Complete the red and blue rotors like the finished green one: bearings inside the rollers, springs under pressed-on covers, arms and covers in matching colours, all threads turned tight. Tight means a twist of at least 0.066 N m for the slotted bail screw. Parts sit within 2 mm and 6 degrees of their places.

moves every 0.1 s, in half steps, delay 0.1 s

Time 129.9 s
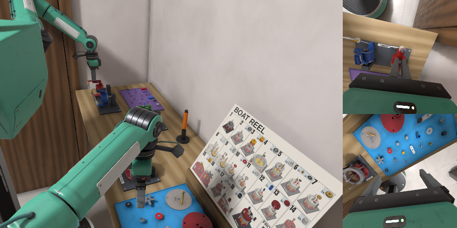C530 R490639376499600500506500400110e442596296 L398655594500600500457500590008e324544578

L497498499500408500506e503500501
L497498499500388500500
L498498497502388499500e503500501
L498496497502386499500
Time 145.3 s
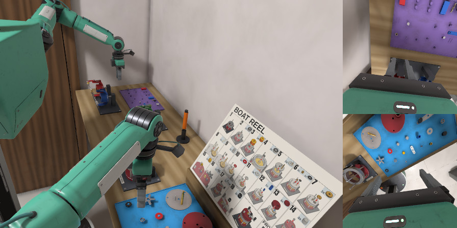C530 R490639376499600499506499400110e442596296 L433660615499600500541500409024e351560592

L598552561
L598552561
L596550562
L592546558
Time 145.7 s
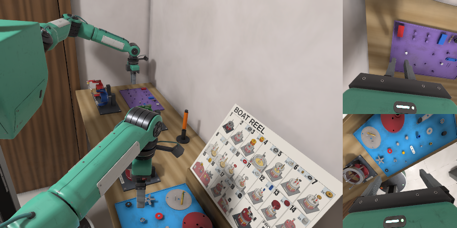C530 R490638376499600499506500400110e442596296 L454671628499600499541500409024e371578595

L570536545e597560480
L548524530
L524508518
hold
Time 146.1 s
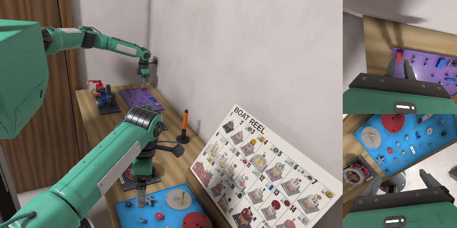C530 R490639376499600499506500400110e442596296 L468678636499600499541500409024e391592592

hold
hold
L497510499
L496520500500498500500
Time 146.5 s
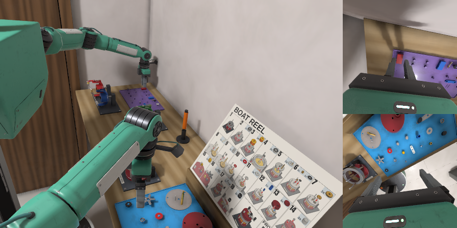C530 R490638376499600499506500400110e442596296 L468678637500600500541500409024e392593591

L497522499
L497516499
hold
L498500497
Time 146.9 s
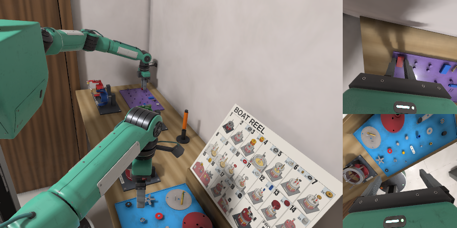C530 R490639376499600499506500400110e442596296 L468683637499600500542500409024e394595590

hold
L499498498500500500476
hold
hold
hold
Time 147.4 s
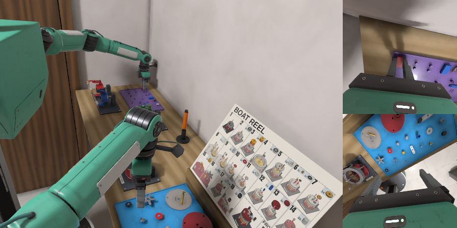C530 R490638376499600499506500400110e442596296 L468683637499600500542500409017e394595590

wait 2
L498482497
L496466498
L493458495
L483458491
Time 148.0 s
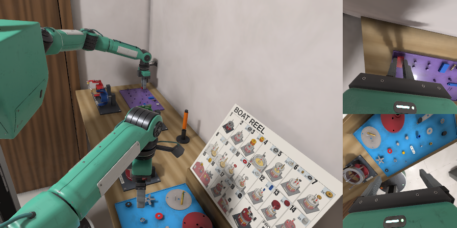C530 R490639376499600499506500400110e442596296 L468680637499600500542500409017e393594591

L463458476
L437456460
L415452445
L401444437
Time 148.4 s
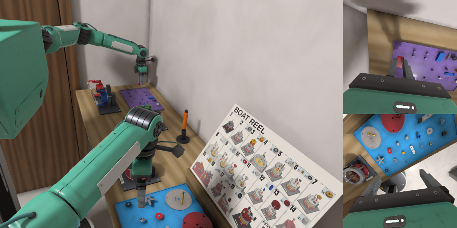C530 R490639376499600499506500400110e442596296 L461672633499600501542501409017e381586594

L396442433
L394442434498502501500e397420491
L396444433e401424481
L397444435
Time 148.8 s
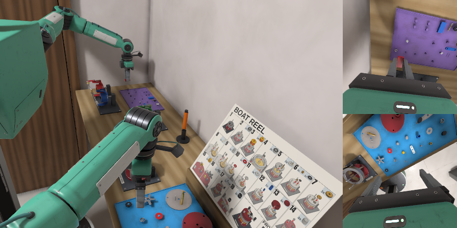C530 R490638376499600500506500400110e442596296 L440661620500600501541501409017e359568594

L394444434
L394448434
L396472433
L404498438
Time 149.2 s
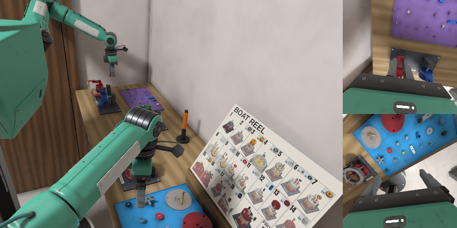C530 R490639376499600499506500400110e442596296 L419650607500600501541501409017e339552587

L427518455
L457522474
L480514489
L491504496
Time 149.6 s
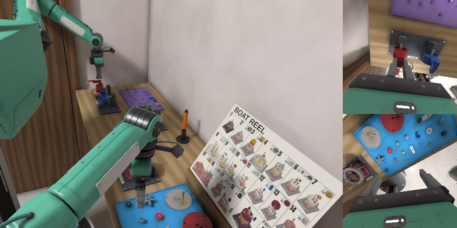C530 R490638375499600500506500400110e442596296 L404652597500600500541500409017e330544581

hold
hold
L499498498
L499502498
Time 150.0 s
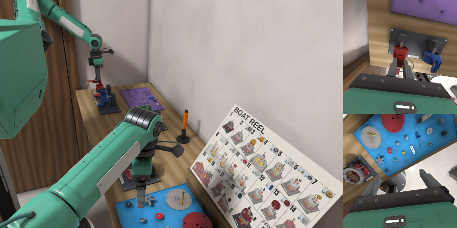C530 R490638376499600500506500400110e442596296 L403653597499600500541500409017e330543580

L500506500
L500508500
L499506498
L498506497
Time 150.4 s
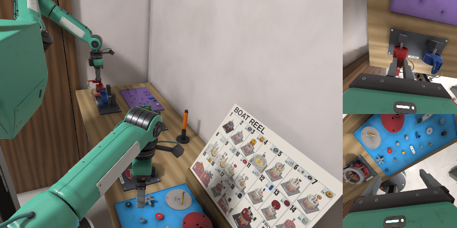C530 R490639376499600500506500400110e442596296 L403654597499600500541500409017e330544581

L498504497
L497502499
hold
hold
